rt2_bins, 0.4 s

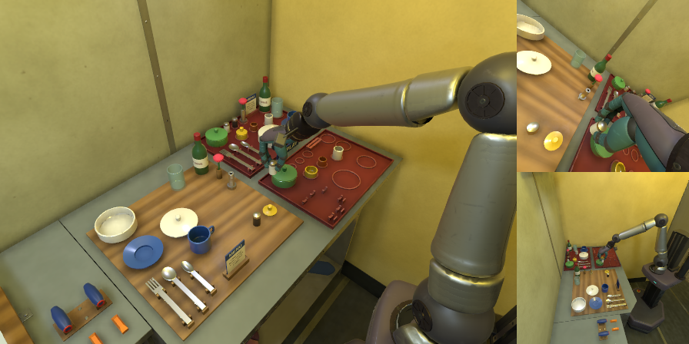R 485 -281 131, 0 0 -100, 94 -33 0, 14, tips 15 30 125, 25 59 126, 6 59 125, -10 42 56, -22 42 51. Base. Camera 256 357 707, 29 -69 -67, -92 -40 1

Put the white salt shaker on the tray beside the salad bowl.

0 122 58 112 128 128 126 253 129 130 127 128 127 127 128 127 127 128 129 127 128 128 128 128 128 128
